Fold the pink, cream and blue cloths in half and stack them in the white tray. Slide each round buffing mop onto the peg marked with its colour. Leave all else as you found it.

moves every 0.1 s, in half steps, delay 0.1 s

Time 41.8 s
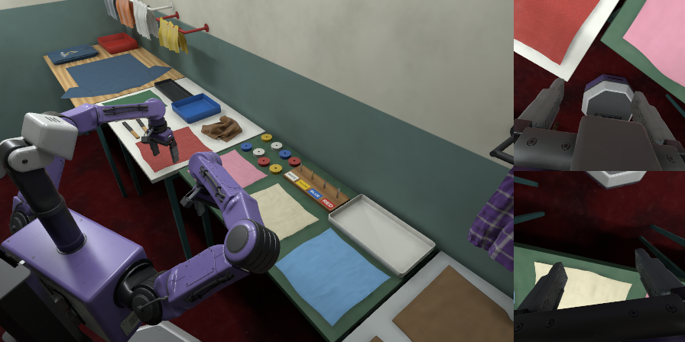C539 R458694430500600500413500549094e492631353 L401694515500600500587500451094e350619452

hold
B500500497
B501500488
B503500474
R502500498 B504500460
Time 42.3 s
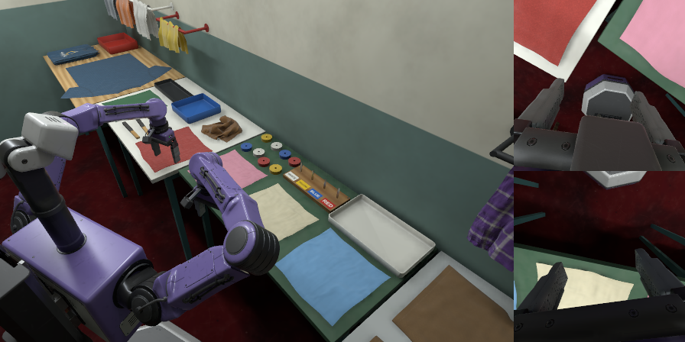C539 R459694429500600500414500551094e492631352 L403694515500600500586500449094e351619452

L504500500 B505500449
L504500498 B506500439
B507500430
R502500498 L504500498 B507499423
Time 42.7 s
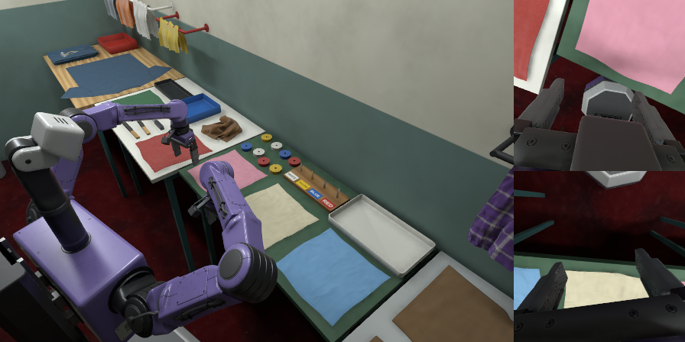C539 R469694417500600500422500563094e490632338 L426694511500600500578500437094e363619456

B508499419
B508499417
B508499417
B508499419
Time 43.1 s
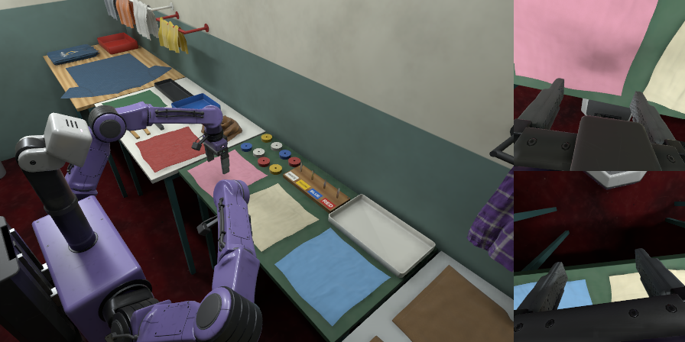C539 R480694396500600500438500579094e483632315 L459694497500600500562500421094e385619458

B508499423
B507499429
B506499438
B505500448
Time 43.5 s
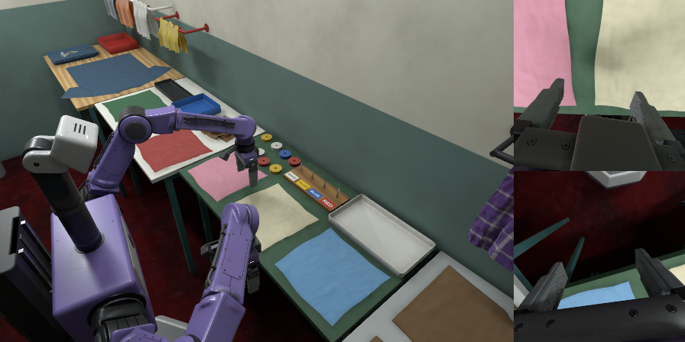C539 R485694378500600500454500589094e470632295 L484694481500600500546500411094e406619456

R498498502 L498500502 B504500460
L498500504 B502500471
B501500485
R498500504 L496500504 B505500495
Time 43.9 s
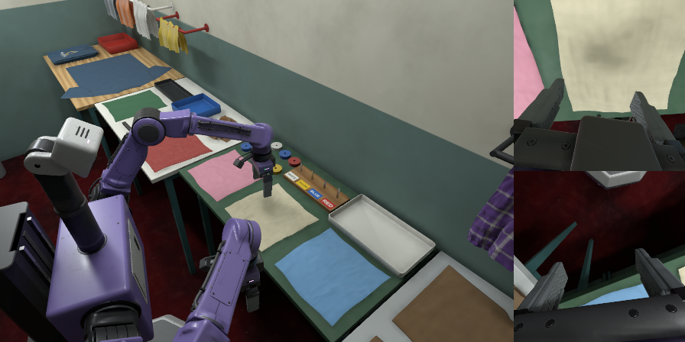C539 R486694365500600500466500594094e462632285 L498694467500600500534500406094e418619452

B515500500
B530500501
B545500501
B556500501
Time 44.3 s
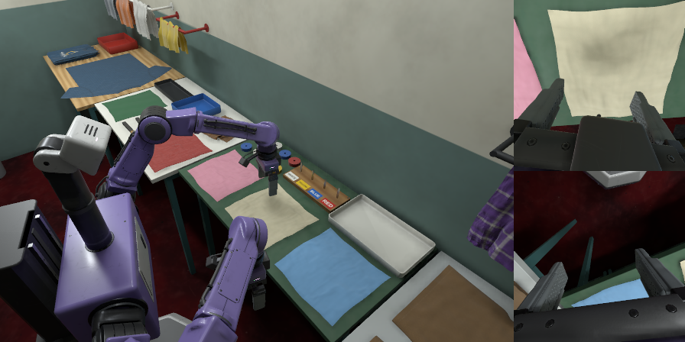C539 R492693367501600500466500594094e466631287 L505693469501600500533500406094e423619454

B562500501
B563500501
L498498500 B560500501
B553500500
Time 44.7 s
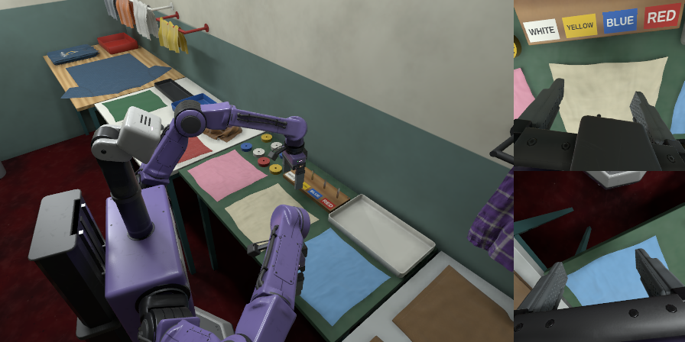C539 R516694376500600500466500594094e489631295 L529694478500600500533500406094e446619462

B542500500
B527500500
B511500501
B502500508
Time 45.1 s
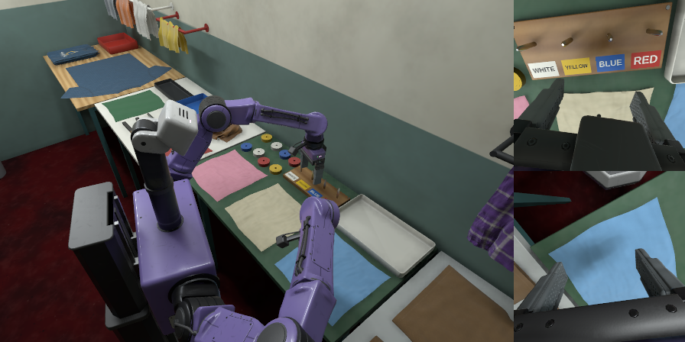C539 R531694381499600500466500594094e505631301 L544695484500600500534500406094e462619468

B501500520
B504500535
R505502506 L503504506 B506500549
B507500560
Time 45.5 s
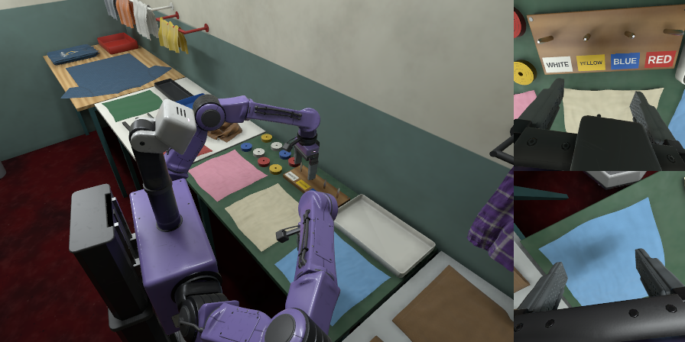C539 R531694388500600500460500592094e511631305 L537694491500600500540500408094e459619470

L496500502 B508500570
L494498501 B509501576
B509501580
R500500502 B509501581
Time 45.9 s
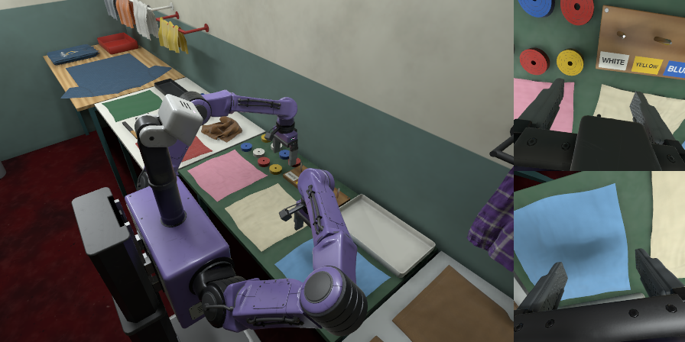C539 R533694411500600500443500582094e528631324 L518694513500600500557500418094e447619477

B509501579
L498498500 B509501575
B508500568
B507500558
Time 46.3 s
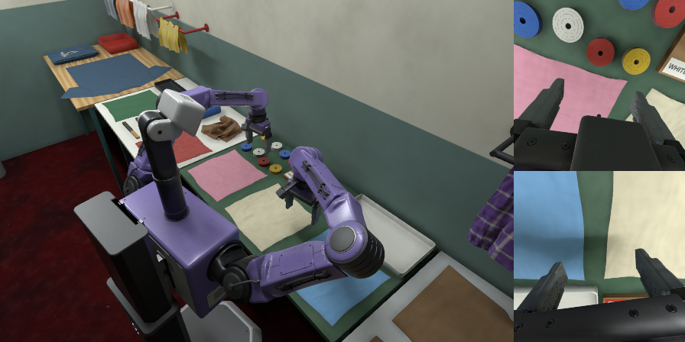C539 R529694435500600500427500568094e543631350 L492694532500600500573500432094e430619481

L502500498 B505500546
B504500533
R502500498 B502500518
R502500496 L504498498
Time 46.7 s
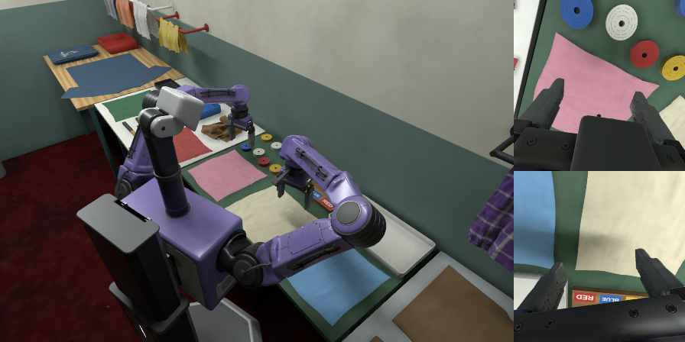C539 R525694448500600500419500559094e549631368 L477694539500600500581500441094e420619482

hold
hold
hold
hold
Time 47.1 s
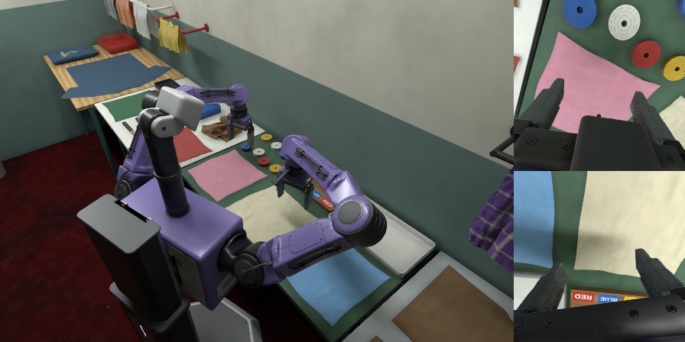C539 R524694448500600500419500558094e550631369 L476694539500600500581500442094e419619482

R498500502 L498500500500502500500
R496500502500498500500
R493500507500496500500 L494500501500506500500
R489498511500492500500 L492500501500510500500
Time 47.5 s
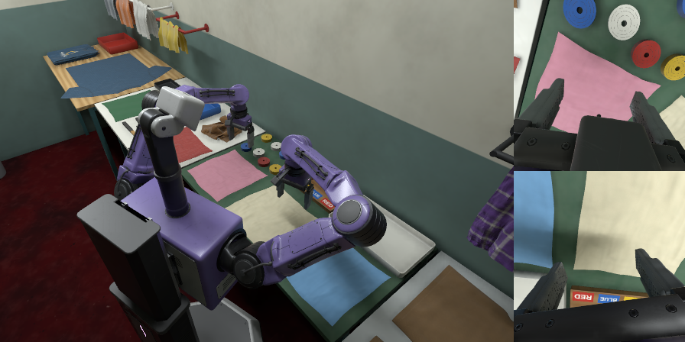C539 R524694448500600500418500558094e550631369 L476694540500600500581500441094e419619482

R484498516500490500500 L488500501500516500500
R480498520500486500496 L484500500500520500496
R475500525500484500500 L480498500500524500500
R471500529500480500496 L478498501500528500495
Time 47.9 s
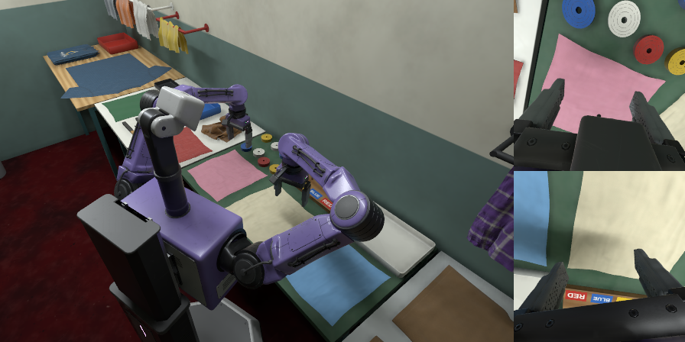C539 R522694451500600500415500553090e549630371 L475694540500600500576500435090e418618482

R466498536500478500500 L474500501500534500500
R460498541500474500500 L470502503500538500497
R455500545500472500500e491496559 L466502504500544500500
R451500550500468500495 L464502502500546500497
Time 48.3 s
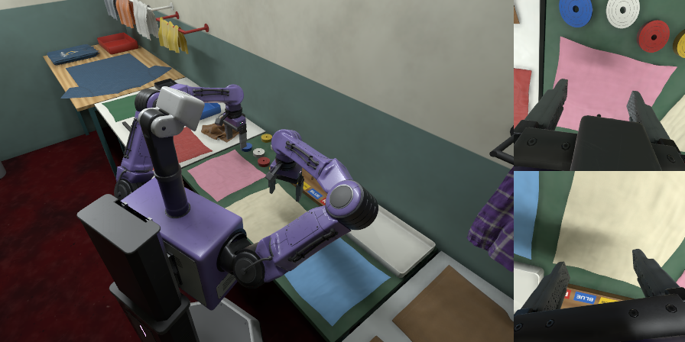C539 R517693456500600500410500543087e547628378 L471694540500600500563500422085e414617483

R450500554500466500500 L462502502500550500500
R448500556502464502497 L460504501500552500497
R446502556502464502500 L460504503500554500500
R444502557502464502497 L458506503500554500497
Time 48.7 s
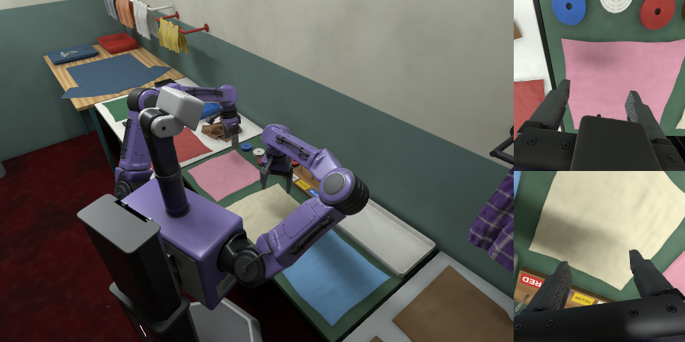C539 R510694463500600499404501529079e545628388 L466694540500600500544500410079e407616484

R446504554500464500500e478506569 L460506503500552500500
R446504554500464500497e476510571 L460508503500552500497
R446506556500464500500e476514569 L460510503500552500500
R446506556502464500497e473514567 L462512502500554500497
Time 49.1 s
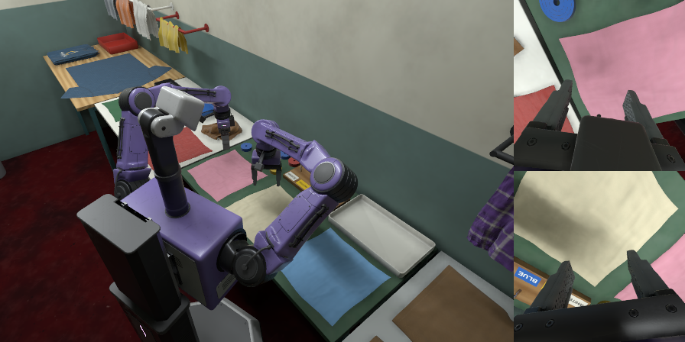C539 R501694473500600499400500508073e541628399 L459695541501600500514500401073e400616486

R446508556502464500500e471516566 L462514502500554500500
R446508554502464500497e469518566 L462516502500554502497
R446512554500464500500 L462518502500552502500
R448514554500464502497 L464520502500552502500
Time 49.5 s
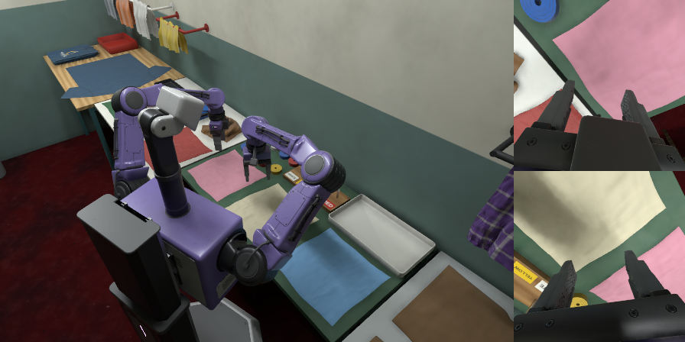C539 R493695481501600500401500488067e537630409 L453698541500600500486500401067e392618489

R448518554500464502500 L466522502500552500500
R448520554500466502497 L468524502500552500495
R450524552502466500500 L472528501500552500500
R451526550502466500500e464536556 L474530501500552500497
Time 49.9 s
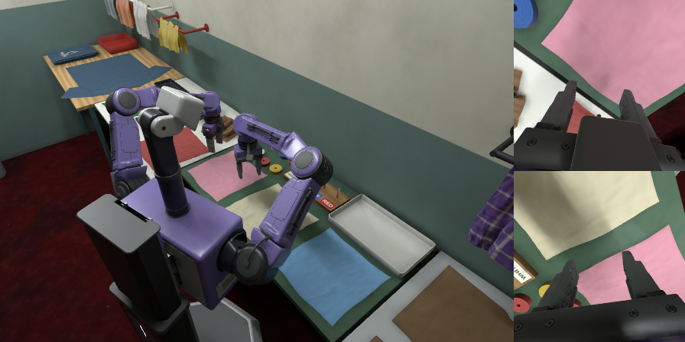C539 R485698490500600499405500470061e531634419 L448701542500600500459500409062e386620491

R455530545502466500500 L480532500500550500500
R460534541500470500496 L484530502500546500500
R470536534500472500500 L488528501500540500500
R475536527500476500500 L492526501500536500497
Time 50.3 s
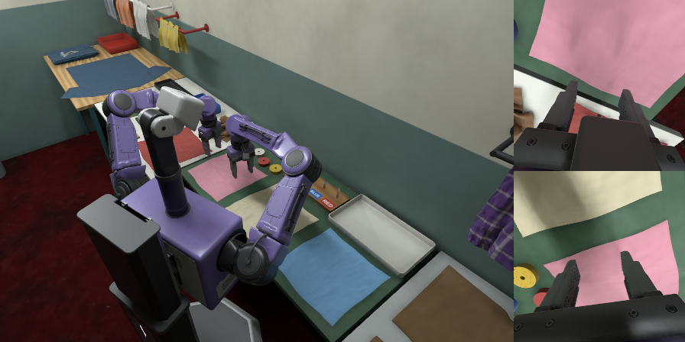C539 R478702497500600499411500454057e526639427 L444706542500600500437500422059e381624494

R482536520502478500500 L494524499500532500500
R487534514502482500500 L498520498500528500500
R493530509502486500500 L498516498500522500500
R494526505500488500497 L500514500500518500500e493514513
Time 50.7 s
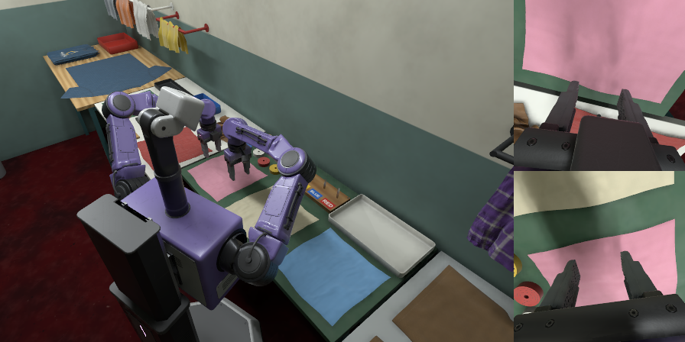C539 R475707500500600500416500445057e523643431 L444709542500600500426500433056e378626496

R498518502500492500497 L500510500500512500500e493512511
R498512500500494500500 L500506500500508500500
hold
hold
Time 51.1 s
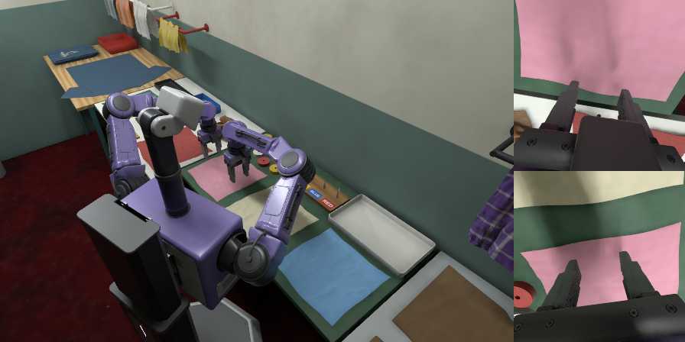C539 R475711500500600500419500441054e523645432 L443711542500600500421500439056e377628498

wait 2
R500504500 L500506500
R500510500e506512501 L500510500
R502520500 L500520500
R502528500 L500528500
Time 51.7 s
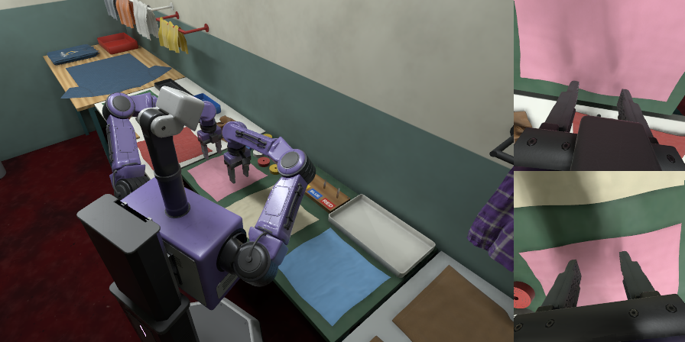C539 R475711500500600500420500440054e523646433 L443711542500600500420500440056e377628498

R502532500 L500532500
R500532500 L500532500
R500530500 L500528500
R500526500 L500526500
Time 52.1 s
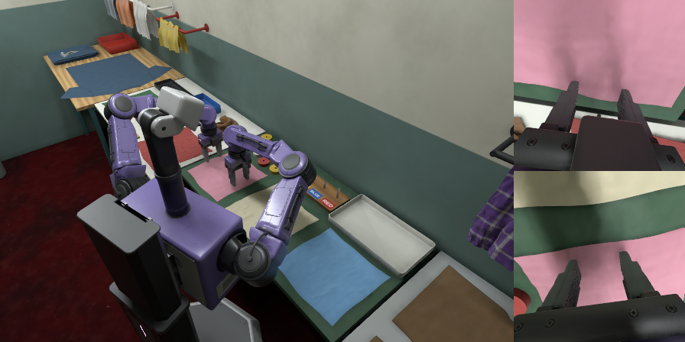C539 R475716500500600500420500440054e524648433 L443716542500600500420500440056e378630499

R500522500 L500522502
R500516500 L500516502
R500512500 L500512500
R500508500
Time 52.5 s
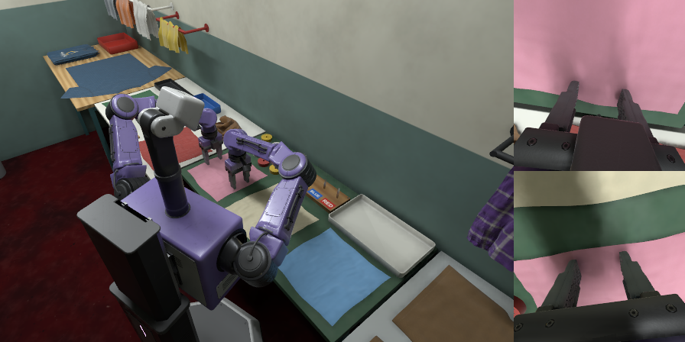C539 R475719500500600500420500440054e524650434 L443720542500600500420500440056e379631501

hold
L500502500
L500500500500500500497
hold
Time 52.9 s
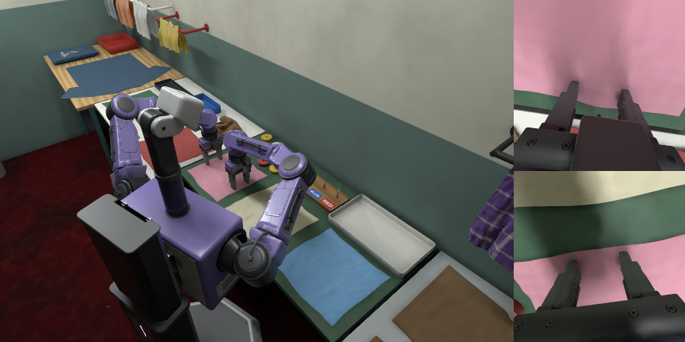C539 R475721500500600500420500440054e524650434 L443720542500600500420500440056e379631501

hold
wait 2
R500502500 L500504500
R500504500 L500506500500500500503
hold
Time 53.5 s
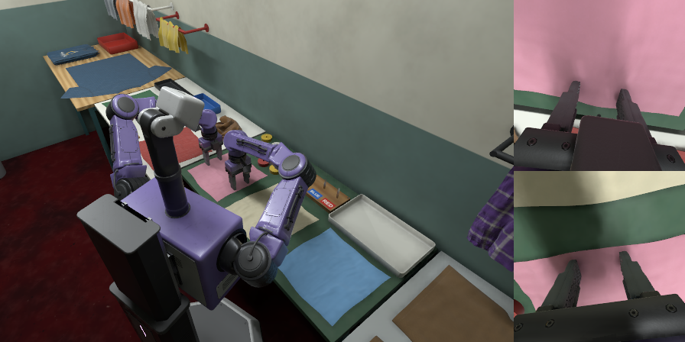C539 R475721500500600500420500440054e524650434 L443720542500600500420500440055e379631501

hold
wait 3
R500504500500500500495 L500506500500500500494
hold
hold
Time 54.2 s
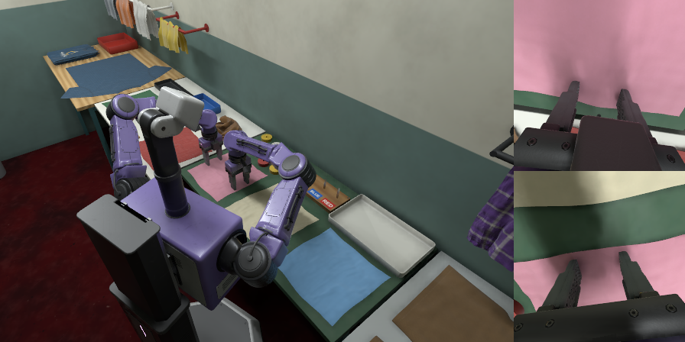C539 R475721500500600500420500440050e524650434 L443720542500600500420500440050e379631501

hold
R502504500500500500495 L500506500498500500494
hold
hold
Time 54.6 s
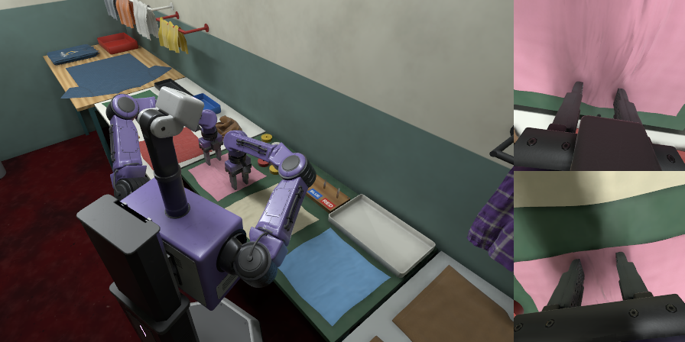C539 R475721500500600500420500440045e524650434 L443720542500600500420500440045e379631501

hold
R502504500500500500494 L500506500500500500494
hold
R502504502500500500494 L500506500500500500494
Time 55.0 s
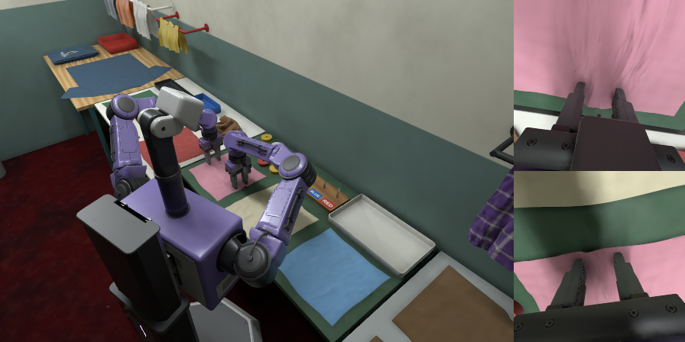C539 R475721500500600500420500440040e524650434 L443720542500600500420500440040e379631501

hold
R502504502500500500495 L500506500500500500494
hold
R500504500500500500494 L500506500498500500494
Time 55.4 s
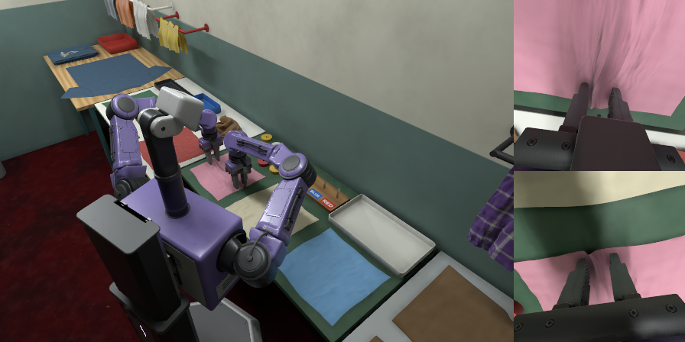C539 R475721500500600500420500440030e524650434 L443720542500600500420500440030e379631501

hold
R500504500500500500495 L500506502498500500494
hold
L500506500500500500500
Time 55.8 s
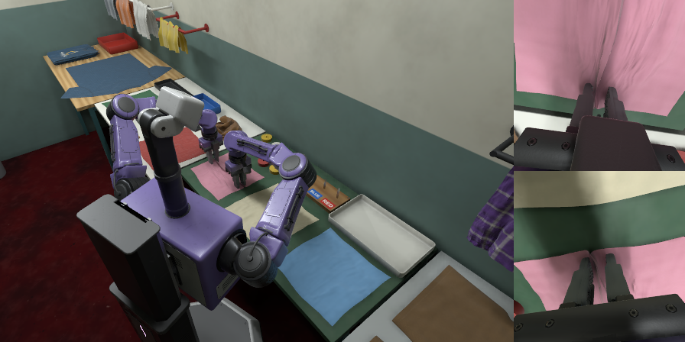C539 R475721500500600500420500440020e524650434 L444720542500600500420500440019e379631501

R500504502500500500492 L500506500500500500494
hold
hold
hold
R502504502500500500495 L500506500500500500493
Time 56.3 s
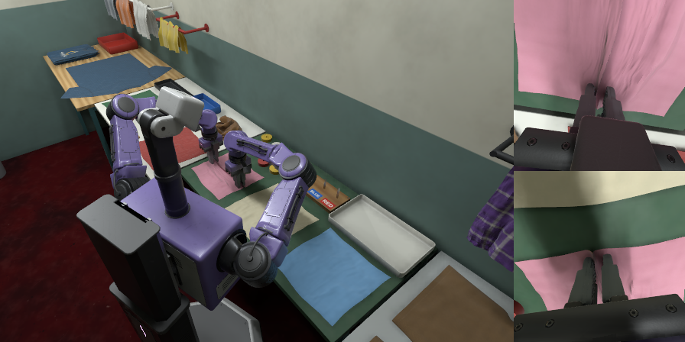C539 R475721500500600500420500440013e524650434 L444720542500600500420500440014e379631501

hold
R500504500
hold
R500504500500500500495
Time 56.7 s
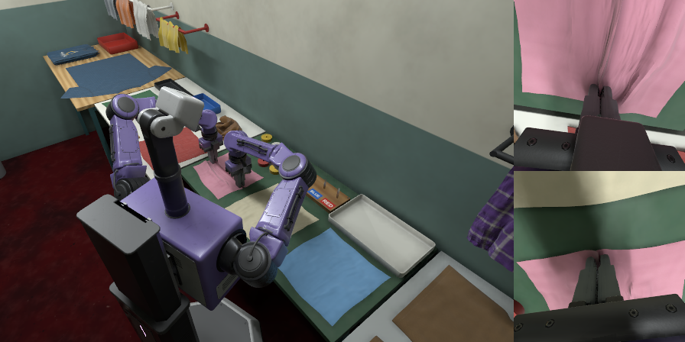C539 R475721500500600500420500440006e524650434 L444720542500600500420500440006e379631501

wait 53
R500502500 L500502502
R500498500 L500500502
R500492500 L500492502498500500495
R500482500 L500484500
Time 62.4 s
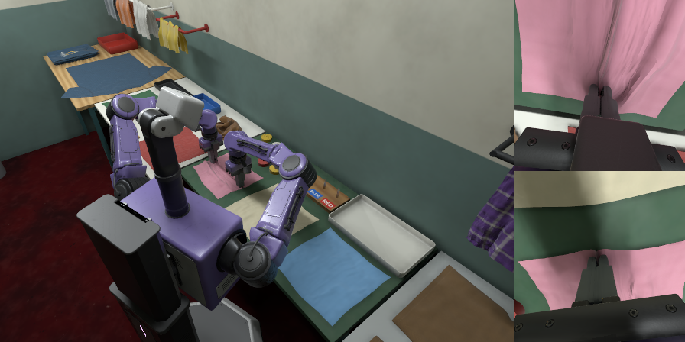C539 R475721500500600500420500440002e524650434 L444720542500600500420500440006e379631501

R500472500e500492498 L500474500
R500464500e500490496 L500464500
R500456500 L500456500
R500450500 L500448500
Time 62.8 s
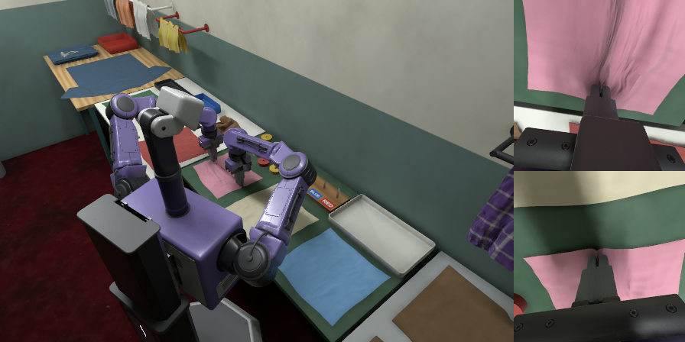C539 R475717500500600500420500440002e524649433 L444717542500600499420500440002e379630500

R500444500 L500444500
R500440498 L500440500
R500440498 L500440500
R500440500e491478493 L500440500
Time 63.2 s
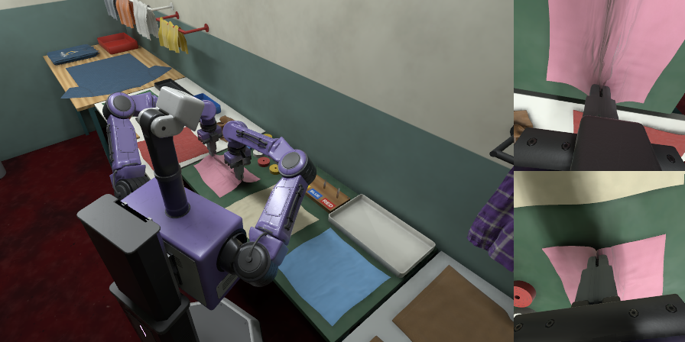C539 R475711500500600500420500440002e523645432 L444710542500600500420500440002e378628498

R500440500e491480493 L500440500
R500440500e491480493 L500440500
R500440500e489478493 L500440500
R500440500e487478491 L500440500
